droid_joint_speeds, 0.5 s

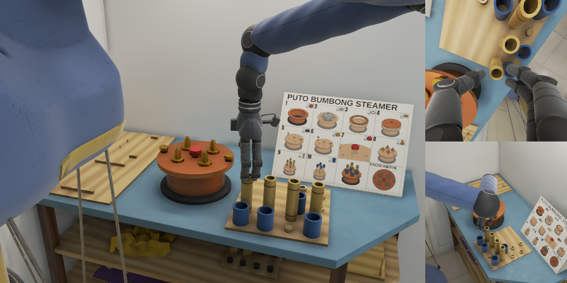R joints 84 47 -112 118 -68 -16 -52, 593 -253 150, 0 -1 -100, -86 -51 1, 41, tips 0 -33 177, 15 31 178, -15 31 178. Torso joints 905. Base. Camera -396 -613 696, 83 39 -40, 43 -90 0

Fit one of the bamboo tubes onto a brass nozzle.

[-0.10, -0.02, -0.02, -0.08, 0.08, -0.07, -0.07, 0.73, 0.000, 0.000, 0.000, 0.000, 0.000, 0.000, 0.000, 0.000, 0.000, 0.000, 0.000, 0.000, 0.000]
